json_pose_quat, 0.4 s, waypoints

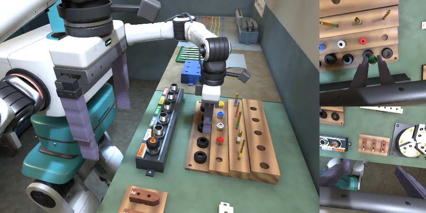R 307 -256 328, 0 0 -100, 0 -100 0, 128. L 477 46 109, 1 0 -100, 2 -100 0, 24. Base. Camera 479 -535 581, -22 79 -57, 97 25 -2
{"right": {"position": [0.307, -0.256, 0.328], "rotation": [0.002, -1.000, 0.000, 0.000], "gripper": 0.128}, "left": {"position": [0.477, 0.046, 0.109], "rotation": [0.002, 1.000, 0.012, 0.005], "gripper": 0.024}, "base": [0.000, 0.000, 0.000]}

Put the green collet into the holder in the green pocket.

{"right": {"rotation": [0.001, -1.000, 0.000, 0.000]}, "left": {"position": [0.363, 0.156, 0.141], "rotation": [0.001, 1.000, 0.012, 0.000], "gripper": 0.016}}
